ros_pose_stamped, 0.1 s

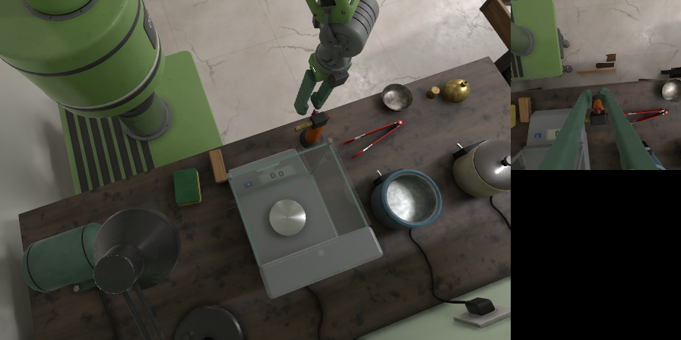R 530 -335 126, 0 11 -99, 100 5 0, 22. Camera 268 -670 860, 9 27 -96, 94 -34 -1
pose: {position: {x: 0.5300, y: -0.3351, z: 0.1256}, orientation: {x: -0.688, y: -0.723, z: -0.039, w: 0.040}}
gripper: {position: 0.0216}

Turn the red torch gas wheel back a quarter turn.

pose: {position: {x: 0.5305, y: -0.3455, z: 0.1226}, orientation: {x: -0.688, y: -0.724, z: -0.038, w: 0.037}}
gripper: {position: 0.0144}
